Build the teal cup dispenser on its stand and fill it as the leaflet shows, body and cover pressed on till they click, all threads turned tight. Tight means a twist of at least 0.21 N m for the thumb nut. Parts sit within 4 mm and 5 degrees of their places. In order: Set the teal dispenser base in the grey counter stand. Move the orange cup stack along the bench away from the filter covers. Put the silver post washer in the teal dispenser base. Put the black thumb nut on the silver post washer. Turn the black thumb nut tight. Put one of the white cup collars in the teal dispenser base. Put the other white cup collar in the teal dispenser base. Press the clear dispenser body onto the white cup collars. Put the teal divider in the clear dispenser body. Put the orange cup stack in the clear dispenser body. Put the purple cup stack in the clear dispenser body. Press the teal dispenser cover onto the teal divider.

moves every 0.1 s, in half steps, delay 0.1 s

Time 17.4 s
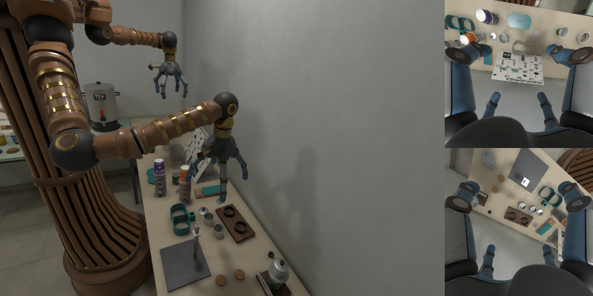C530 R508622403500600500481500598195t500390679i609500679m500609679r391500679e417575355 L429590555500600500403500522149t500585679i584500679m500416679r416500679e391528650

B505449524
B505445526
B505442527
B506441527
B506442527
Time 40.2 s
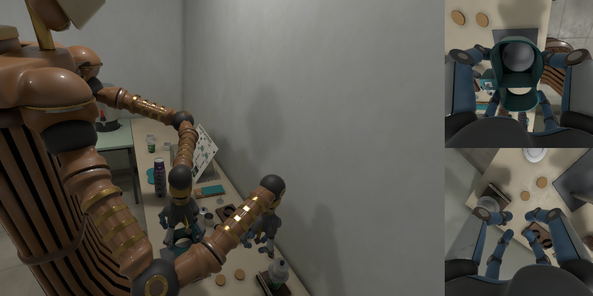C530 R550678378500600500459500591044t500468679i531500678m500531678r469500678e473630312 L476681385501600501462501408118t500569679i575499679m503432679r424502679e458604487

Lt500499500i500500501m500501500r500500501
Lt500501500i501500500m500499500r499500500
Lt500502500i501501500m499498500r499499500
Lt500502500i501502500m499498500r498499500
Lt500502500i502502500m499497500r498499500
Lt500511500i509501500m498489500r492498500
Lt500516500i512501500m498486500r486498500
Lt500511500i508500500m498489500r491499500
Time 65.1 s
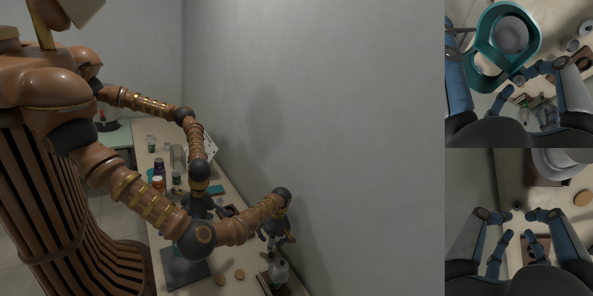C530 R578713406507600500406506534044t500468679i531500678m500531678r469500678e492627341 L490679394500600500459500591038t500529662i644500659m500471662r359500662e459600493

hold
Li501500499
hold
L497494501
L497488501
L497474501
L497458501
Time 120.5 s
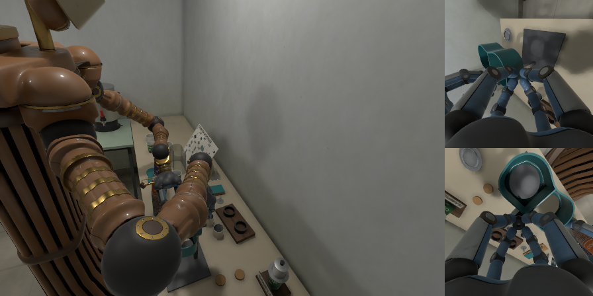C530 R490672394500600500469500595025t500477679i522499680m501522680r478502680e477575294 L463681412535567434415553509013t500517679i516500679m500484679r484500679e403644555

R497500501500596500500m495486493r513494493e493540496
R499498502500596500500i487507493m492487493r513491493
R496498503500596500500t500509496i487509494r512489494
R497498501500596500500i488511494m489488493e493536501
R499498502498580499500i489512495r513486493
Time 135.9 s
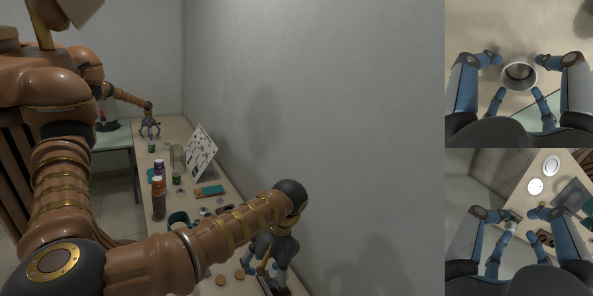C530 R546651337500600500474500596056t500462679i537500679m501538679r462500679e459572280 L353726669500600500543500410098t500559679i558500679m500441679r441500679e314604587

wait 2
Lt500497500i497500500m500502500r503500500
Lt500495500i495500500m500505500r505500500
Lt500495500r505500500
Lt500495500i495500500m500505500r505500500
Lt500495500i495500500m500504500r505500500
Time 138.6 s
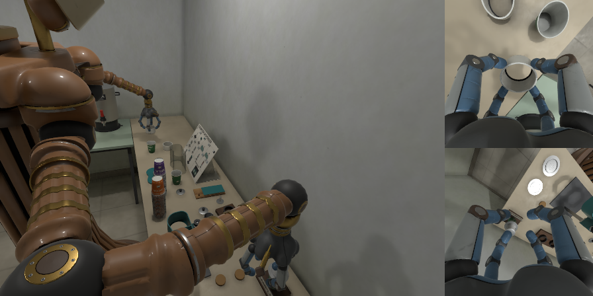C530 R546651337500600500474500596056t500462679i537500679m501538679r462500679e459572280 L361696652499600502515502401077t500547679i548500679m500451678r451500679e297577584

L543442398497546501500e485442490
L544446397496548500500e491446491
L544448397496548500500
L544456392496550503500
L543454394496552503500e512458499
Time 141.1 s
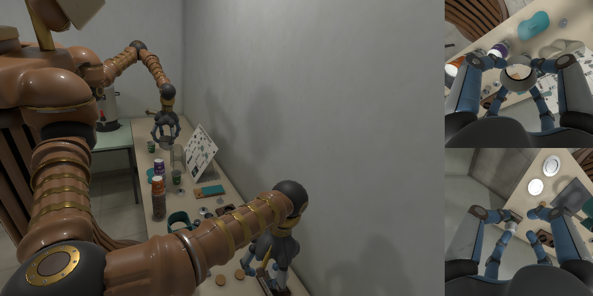C530 R546651337500600500474500596056t500462679i537500679m501538679r462500679e459572280 L431646513492600503439493579077t500547679i548500678m500451678r451500679e373540589

L523480390495554502500e624512455
L526482389495556502500e624512446
L526484389494556503500e620512437
L527484390494554503500
L525484391494554503500
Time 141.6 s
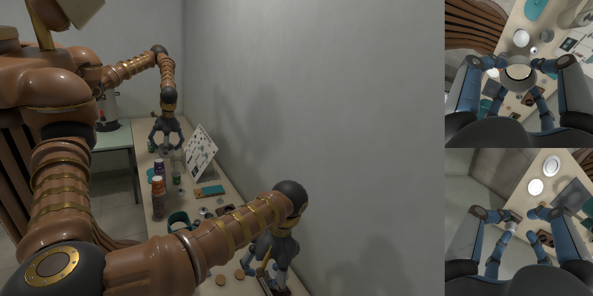C530 R546651337500600500474500596056t500462679i537500679m501538679r462500679e459572280 L439641482491600504488495599077t500547679i548500678m500451678r451500679e408542576

L526486392495556502500e604520417
L529488391495554502500e597520412
L535490389495552502500e591520403
L537492388494550503500e582524403
L539494389494548503500e574528401
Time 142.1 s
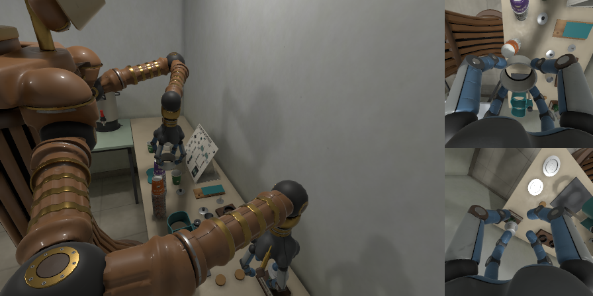C530 R546651337500600500474500596056t500462679i537500679m501538679r462500679e459572280 L448638451490599504539500592077t500547679i548500678m500451678r451500679e436547552

L541498390493546501500e566530399
L543502389494544499500i489501497m500512497e559530393
L545506390495542502500e552532394
L545514390495540502500e545534390
L544522392494538499500e537536393
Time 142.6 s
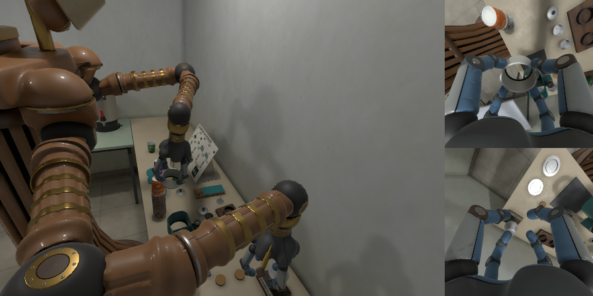C530 R546651337500600500474500596056t500462679i537500679m501538679r462500679e459572280 L461639421487599505573506568077t500547679i548500679m500451678r451500679e454554523

L541536397494534499500e530542393
L537552411496530500500e523546403
L525562441496522498500
L512564470495514497500
L505550491497508496500
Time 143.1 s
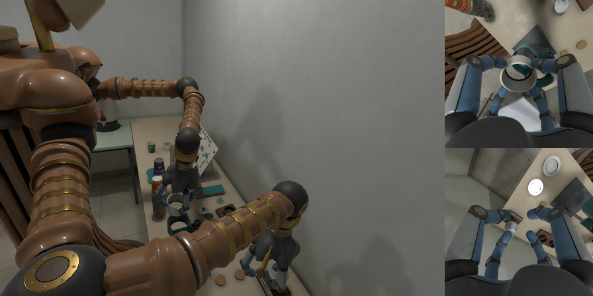C530 R546651337500600500474500596056t500462679i537500679m501538679r462500679e459572280 L470652397487599505589509544077t500548679i548500679m500451678r451500679e461565496

L501530503497502496500
L498514504
hold
hold
hold
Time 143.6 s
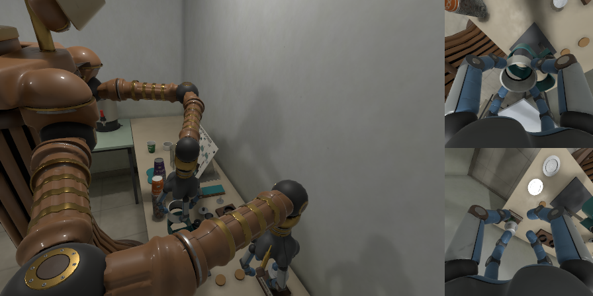C530 R546651337500600500474500596056t500462679i537500679m501538679r462500679e459572280 L471658396488599504590509542077t500548679i548500679m500451678r451500679e462571495

hold
hold
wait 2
L496498503
L495498504
hold
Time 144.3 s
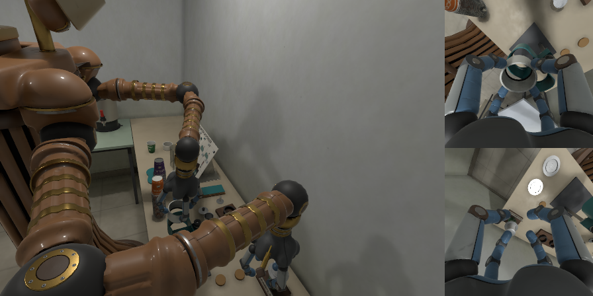C530 R546651337500600500474500596056t500462679i537500679m501538679r462500679e459572280 L471658397488599504590509542077t500548679i548500679m500451678r451500679e462571495

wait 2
L497500501
L496506503
L496510503e500500496
L496510503r512501497e500500496
L496508503
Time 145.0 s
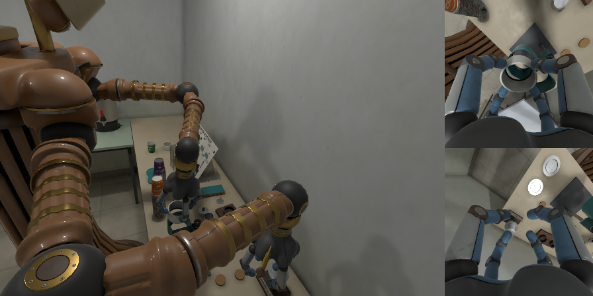C530 R546651337500600500474500596056t500462679i537500679m501538679r462500679e459572280 L471660397488599504590509542077t500548679i548500679m500451678r451500679e462571496

L496508503500498500500
L496510503
L496510503
L496510503
L497510501
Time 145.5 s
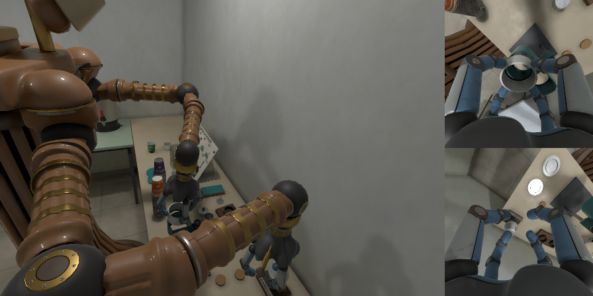C530 R546651337500600500474500596056t500462679i537500679m501538679r462500679e459572280 L471663397488599504590509543077t500548679i548500679m500451678r451501679e462573496

L497510501
L500508500
L503504499
L503502499
L501504498
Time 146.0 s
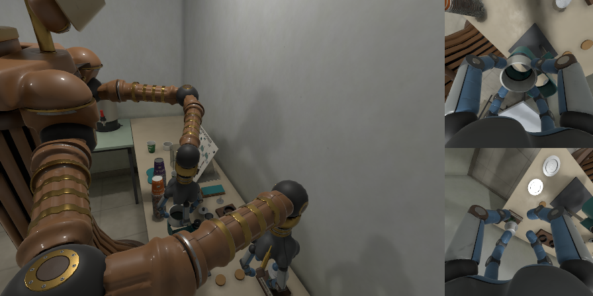C530 R546651337500600500474500596056t500462679i537500679m501538679r462500679e459572280 L471665397488599504590509543077t500548679i548500679m500451678r451501679e462574495

L497506501500500496500
L496508503498500492500
L494508503496500491500
L491508504496500491500
L491506504496500491500
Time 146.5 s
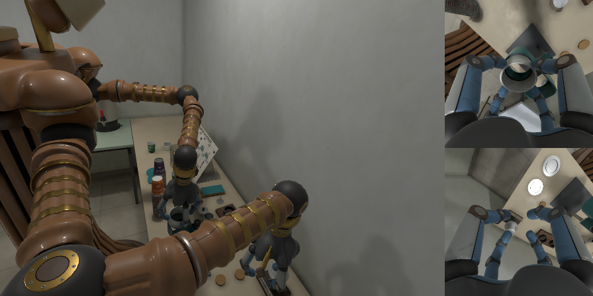C530 R546651337500600500474500596056t500462679i537500679m501538679r462500679e459572280 L471668397492600503590506543077t500548679i548500679m500451678r451501679e462575496

L491508504498500492500
L491508504498500492500
L492510502e501498498
L494510503
L495508502
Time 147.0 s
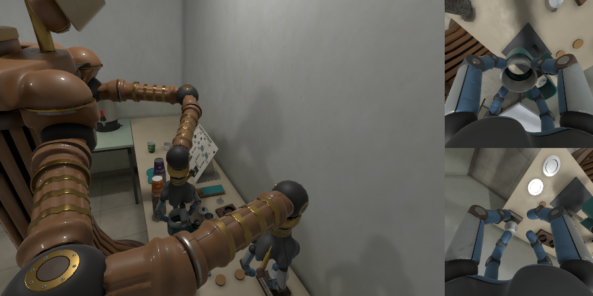C530 R546651337500600500474500596056t500462679i537500679m501538679r462500679e459572280 L471670397499600500590501543077t500548679i548500679m500451678r451501679e461575499

hold
L496500503
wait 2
Lt500495498i493501498m501507498r508500498
Lt500499500i498500500m500502500r502500500
Lt500501500i501500500m500499500r499500500
Lt500501500i502500500m500499500r499500500
Lt500502500i502500500m500498500r499500500
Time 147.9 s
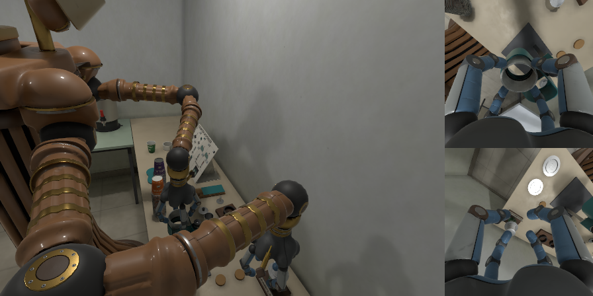C530 R546651337500600500474500596056t500462679i537500679m501538679r462500679e459572280 L470672398499600500590501543079t500549679i549501679m499450679r450501679e461575498

Lt500502500i503500500m500498500r498500500
Lt500507500i507500500m500493500r494500500
Li507500500r494499500
hold
Lr498499499
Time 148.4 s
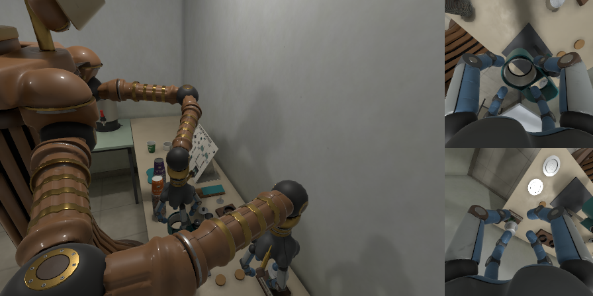C530 R546651337500600500474500596056t500462679i537500679m501538679r462500679e459572280 L470672398499600500590501543092t500556679i555501679m499444679r444501680e461575498

Lm501499500
hold
hold
L497486501t500502500i501499500m500499500r499500500
L496468503
L494440508t500501500
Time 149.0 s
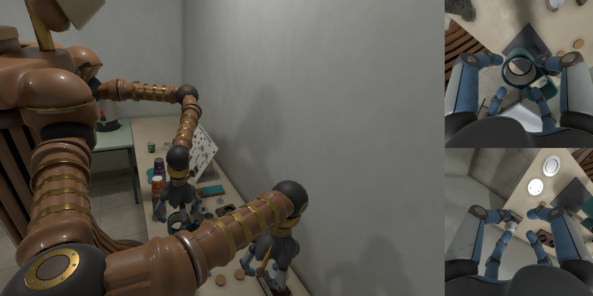C530 R546651337500600500474500596056t500462679i537500679m501538679r462500679e459572280 L470670398499600500590501543097t500558679i558500679m500442679r442500679e461575498

L491420520500498500500i501500500e496454516
L484414551500494500500e489444551
L474422582500494500500e481450578
L468440606500494500500e472462599
L464458617502492501500e464470610
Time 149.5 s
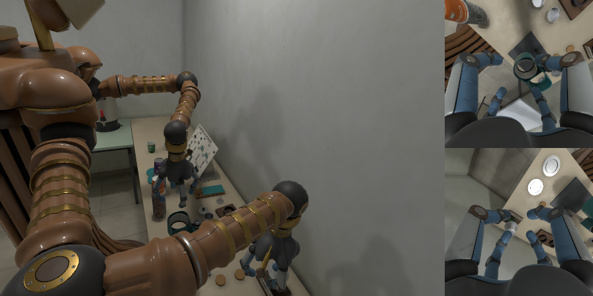C530 R546651337500600500474500596056t500462679i537500679m501538679r462500679e459572280 L467650410500600500589500546098t500559679i559500679m500442679r442500679e458562511

L462472621501492503500e456478612
L462480621501490503500e449482609
L463488623502490501500e441486607
L463494623502490501500e431492611
L463496623501490503500e423494606
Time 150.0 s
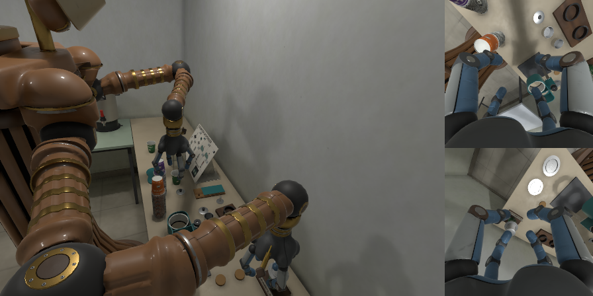C530 R546651337500600500474500596056t500462679i537500679m501538679r462500679e458572280 L457644443501600500585499553098t500559679i559500679m500442679r442500679e444555542

L462500625501490503500e414494601
L462504625502488501500e405498601
L462506625502488501500e395496594
L462508622502488501500e387498587
L462510622502488501500e380500579
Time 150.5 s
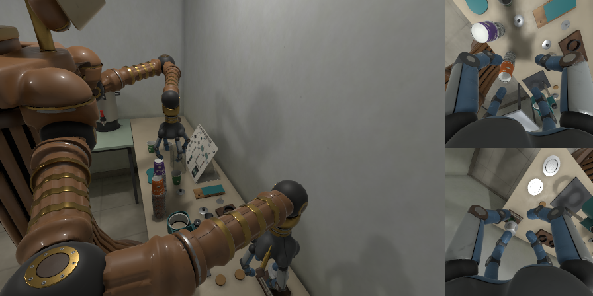C530 R546651337500600500474500596056t500462679i537500679m501538679r462500679e458572280 L448644473501600499579500561098t500559679i559500679m500442679r442500679e418553572

L462512622502488501500e376506570
L463514623502488501500e368506563
L462516621502488501500e368504552
L462518621502486501500e371504537
L462520621502486501500e371504528
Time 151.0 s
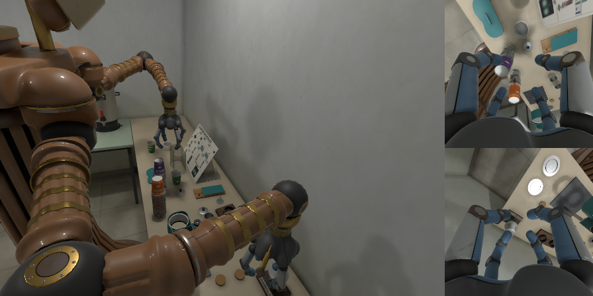C530 R546651337500600500474500596056t500462679i537500679m501538679r462500679e458572280 L438648510500600499571500571098t500559679i559500679m500442679r442500679e381554591

L464522622502486501500e373504520
L465522620503488499500e383506510
L463524619503488499500e389508504
L463524619503486499500e396512499
L463526619502486501500e410512495
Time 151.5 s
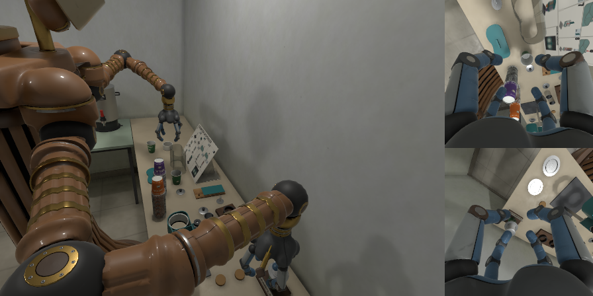C530 R546651337500600500474500596056t500462679i537500679m501538679r462500679e459572280 L428655543500600500562500579098t500559679i559500679m500442679r442500679e345556596

L463530619502488501500e421512491
L463532619503488499500e429512489
L464532617501488498500e436514488
L464534617501488498500e454518489
L465538615503488499500e459522492
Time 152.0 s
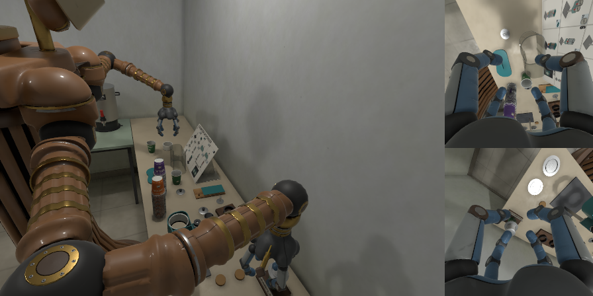C530 R546651337500600500474500596056t500462679i537500679m501538679r462500679e459572280 L419663575500600499552501585098t500559679i559500679m500442679r442500679e322560593

L465540615503488499500e472526494
L466542614503490499500e480528496
L467546612503490499500e488530498
L468550610503490499500
L467554607503490499500
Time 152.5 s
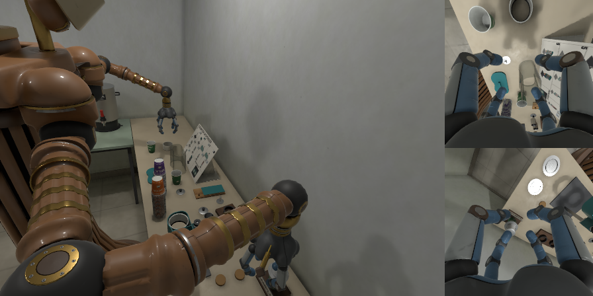C530 R546651337500600500474500596056t500462679i537500679m501538679r462500679e459572280 L410676607500600499543501590098t500559679i559500679m500442679r442500679e313567591

L468560606503492499500e509544505
L471566600503492499500e518546505
L475574589503492499500e523554508
L478584575504492500500e528562506
L486582551e523560503
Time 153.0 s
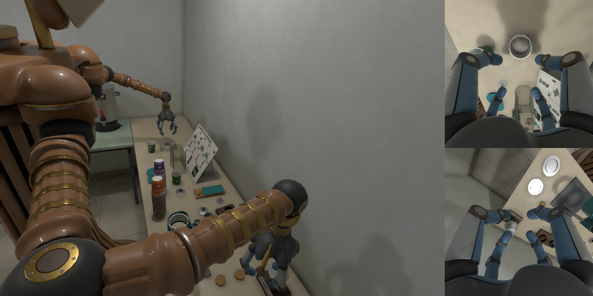C530 R546651337500600500474500596056t500462679i537500679m501538679r462500679e459571280 L401695634500600499536501593098t500559679i559500679m500442679r442500679e315580591

L493566530504496500500e524546502
L497550510e518534501
L502528501503500499500e513520500
L502514496e509512500
Le506504501
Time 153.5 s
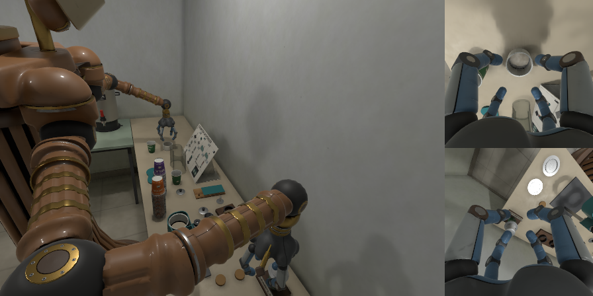C530 R546651337500600500474500596056t500462679i537500679m501538679r462500679e459572280 L399709640500600500534500594098t500559679i559500679m500442679r442500679e319592592

hold
hold
hold
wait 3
L499498497
L500498496
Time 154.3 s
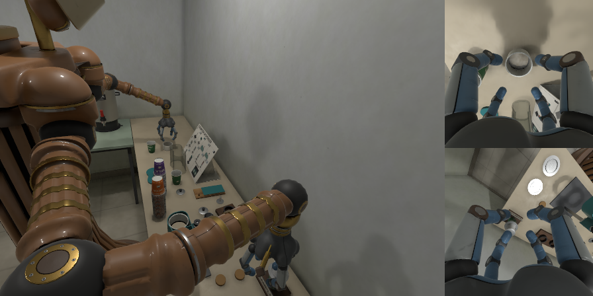C530 R546651337500600500474500596056t500462679i537500679m501538679r462500679e459572280 L400709640500600500534500594098t500559679i559500679m500442679r442500679e319592592

hold
hold
hold
L500506500
L500514500
L498526499
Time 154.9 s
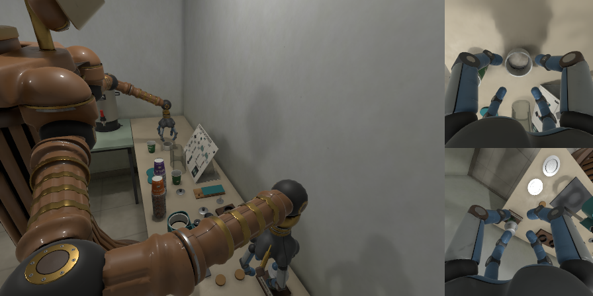C530 R546651337500600500474500596056t500462679i537500679m501538679r462500679e459572280 L400710639500600500534500594098t500559679i559500679m500442679r442500679e319592592

L498536499
L498546499500500500500e521530500
L498550499e521528500
L498544499e519530499
L498534499e514524499
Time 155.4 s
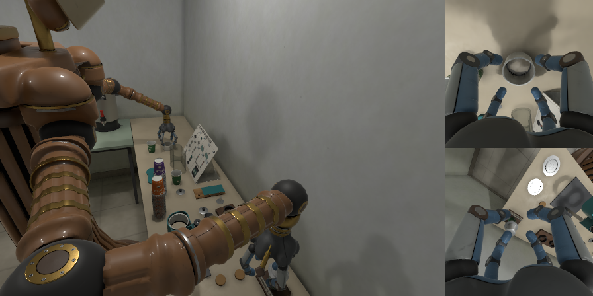C530 R546651337500600500474500596056t500462679i537500679m501538679r462500679e459572280 L400722639500600500534500594098t500559679i559500679m500442679r442500679e323599591

L498522499
L498512499
L498504499
hold
hold
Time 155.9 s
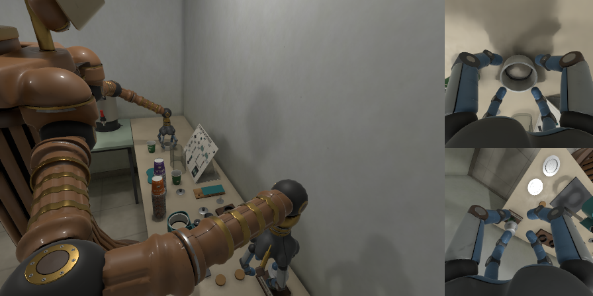C530 R546651337500600500474500596056t500462679i537500679m501538679r462500679e459572280 L400726639500600500534500594098t500559679i559500679m500442679r442500679e324603591

hold
Lt500494500i495500500m500505500r505500500
hold
Lt500494500i495500500m500505500
Lt500494500i495500500m500505500r504500500
Lt500494500i495500500m500505500r504500500
Lt500494500i495500500m500505500r504500500
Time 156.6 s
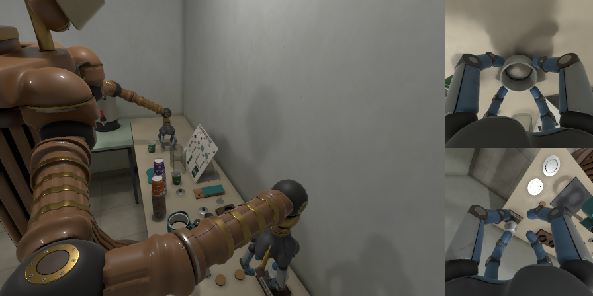C530 R546651337500600500474500596056t500462679i537500679m501538679r462500679e459572280 L400726639500600500534500594086t500552679i554500679m500447679r446500679e324603591

Lt500498500i495500500m500505500r504500500
Lt500500499i499500500m500500499r504500500
Lt500497499i498500499m500502499r501500500
Lt500493498i494500498m500507498r505500499
Lt500490498i489500497m500512497r509500497
Lt500490497i487501496m500514496r512500496
hold
Lr511500497
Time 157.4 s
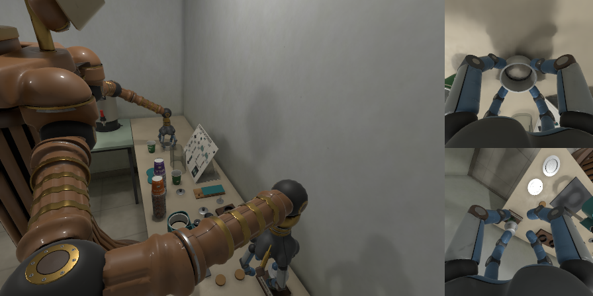C530 R546651337500600500474500596056t500462679i537500679m501538679r462500679e459572280 L400726639500600500534500594077t500546679i548500678m500450679r452500678e324603591

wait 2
L498484499
L498466499
L500438496
L502414488498502499500e483446507
L508396468498504499500e482432508
